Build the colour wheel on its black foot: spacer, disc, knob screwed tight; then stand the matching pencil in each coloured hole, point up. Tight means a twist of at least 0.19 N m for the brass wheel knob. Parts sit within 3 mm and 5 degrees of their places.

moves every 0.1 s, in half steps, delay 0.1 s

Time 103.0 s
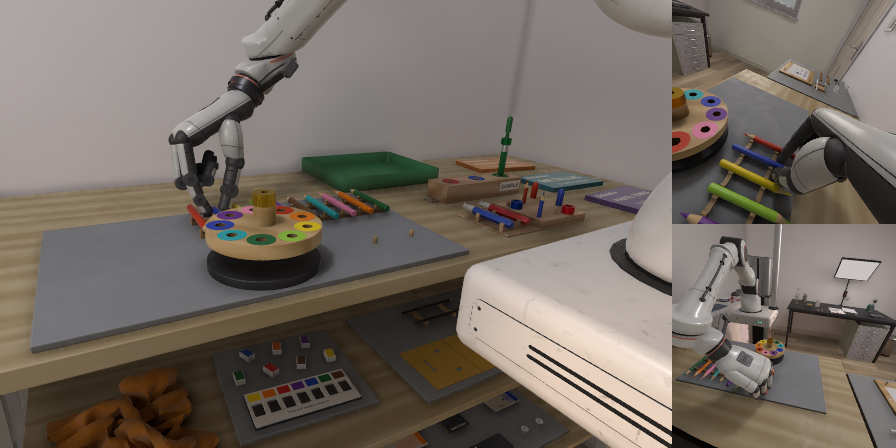C521 R451561429513596477413500451000t521552678i523581679m509562606r486557594l470556584e532455395

Rt501512495i502488495m500499495r500500496l501500496
Rt501513496i502488496r500500496l501501496
Rt501513496m500500495r500500496l501501496
Rm500500495r500500496l501501497
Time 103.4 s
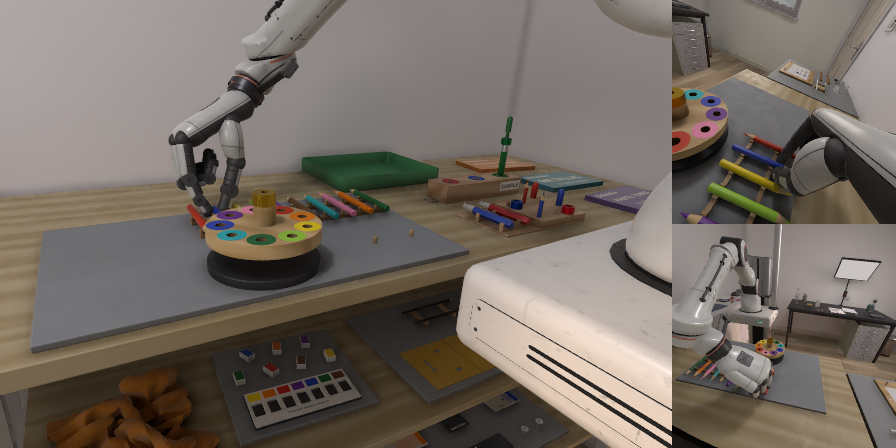C521 R451561429513596477413500451000t522553677i523580678m509561600r486557589l470557580e532455395

Rm500500496r500501496l501501497
Rm500500496r500501496l500501497
Rm500500496r500501496l500501497
R503492501m500500496r499501496l500501497
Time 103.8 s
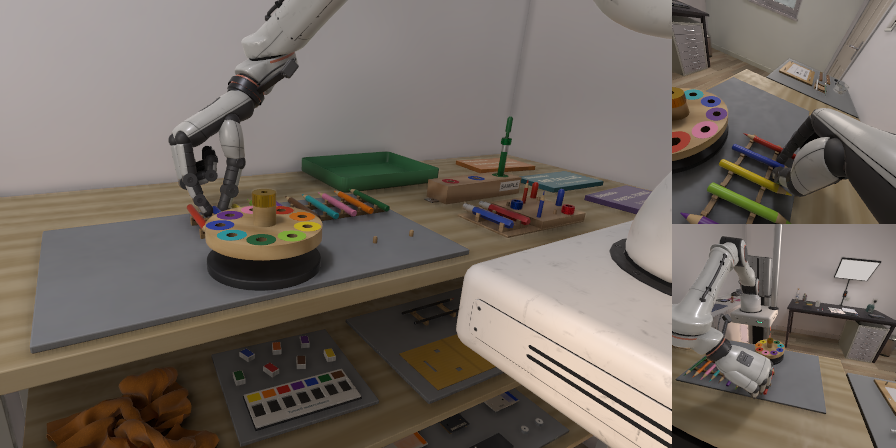C521 R451561429513596477413500451000t522553677i523580678m509562595r486558584l470558576e532455395

R504482498501500502500m500500496r499501497l500501497
R506460493502498505500
R508440488504494509500m500501497r500502498
R512424477509488520500
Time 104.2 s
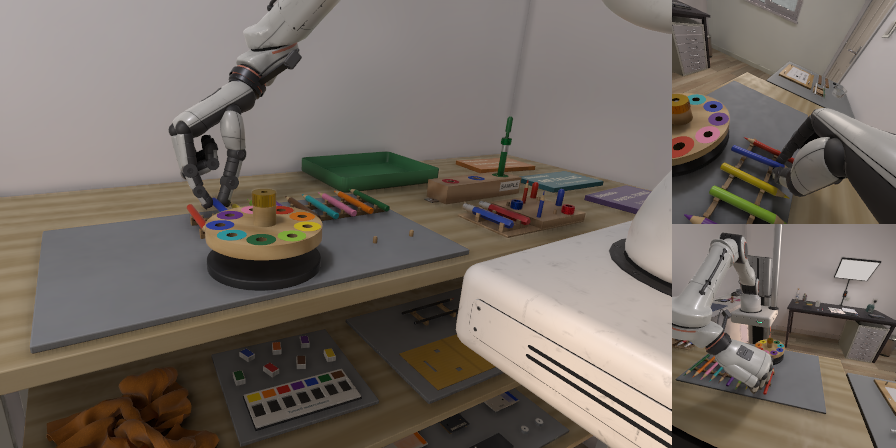C521 R452555428511597479414498450000t521553677i523580678m509562591r486559581l469559573e533452394

R518420466513482529500m500502498r500502499
R525428456516476537500
R527438453518472540500
R527450451518472542500
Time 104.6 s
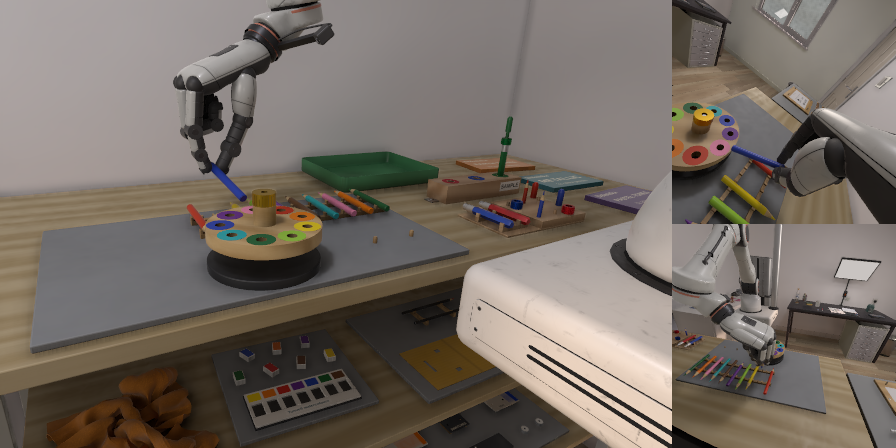C521 R454539421489599490424485436000t521553677i523580678m509564589r486561580l469559573e542435385

R526458449518472542500
R528464449519470544500
R528468450520470546500
R528472450520468546500
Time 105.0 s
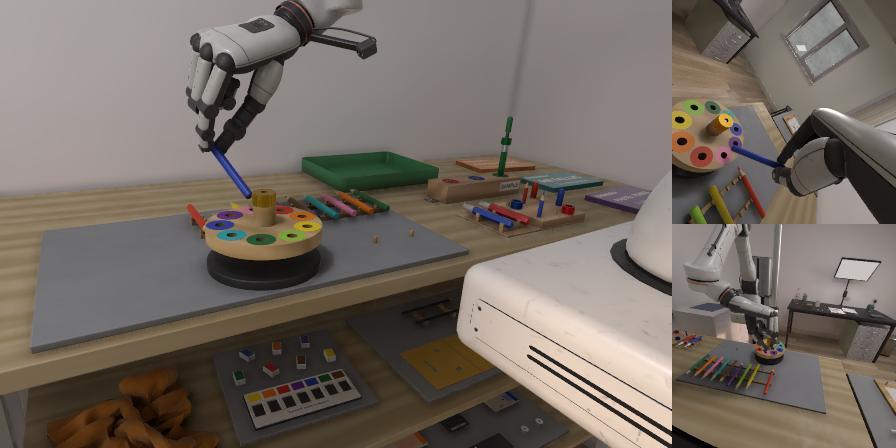C521 R458530411458591501447476419000t521553677i523580678m509564589r486561580l469559573e553422374

R528476449520468546500
R526478449521468548500
R526480449521468548500
R524484450521466548500
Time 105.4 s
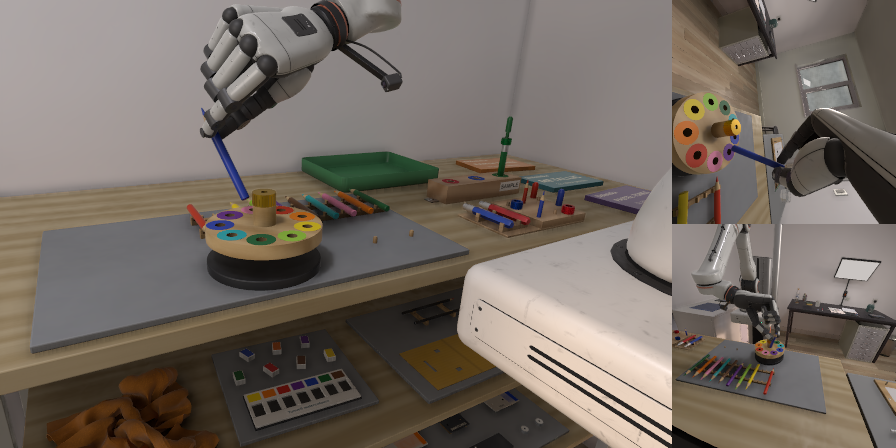C521 R462523400428569502476477406000t521553677i523580678m509564589r486561580l469559573e560417369

R523488453520466546500
R522492455520468546500
R520498456519470544500
R515506465516474537500
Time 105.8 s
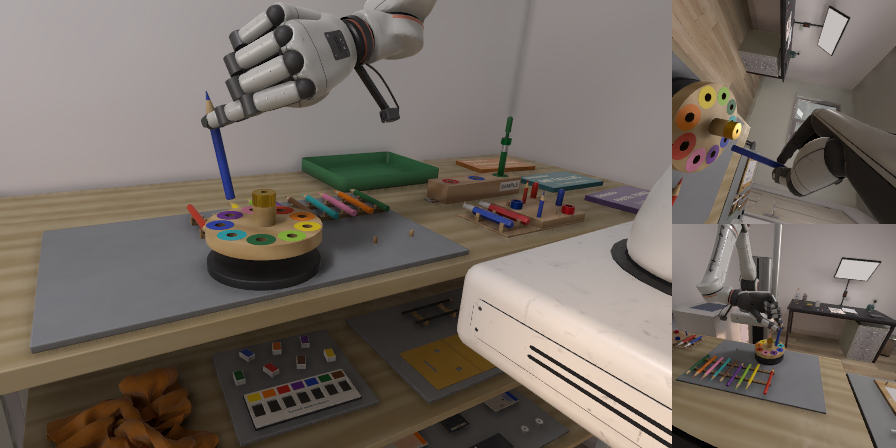C521 R466519389409541492505491401000t521553677i523580678m509564589r486561580l469559573e561416369

R511512475511482526500
R507514486506490515500
R504516494
R501512497498498501500
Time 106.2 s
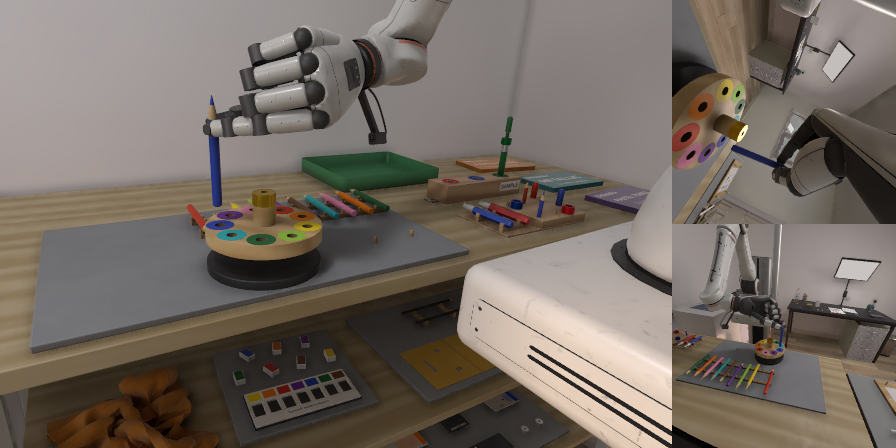C521 R467521384405526484517501401000t521553677i523580678m509564589r486561580l469559573e559419373

R502508499
hold
hold
hold
R502500499
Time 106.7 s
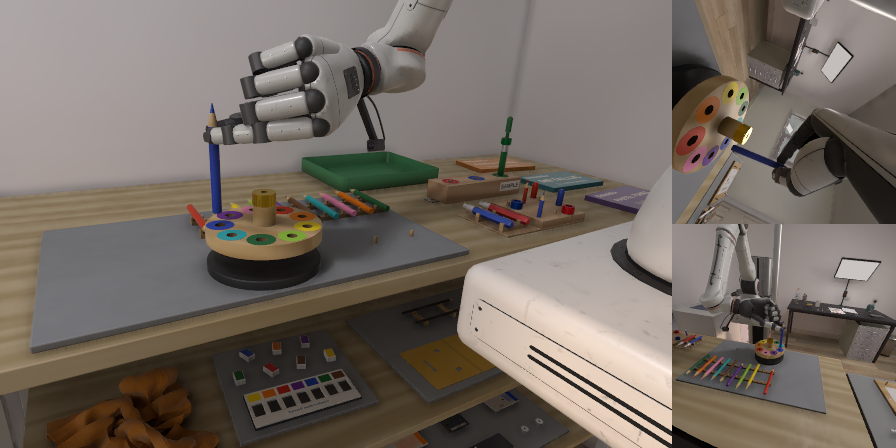C521 R467523384405526483518500402000t521553677i523580678m509564589r486561580l469559573e558420375

R503506501497500499500
R504508500497500497500
R505508502495500498500t503513496
R504510500
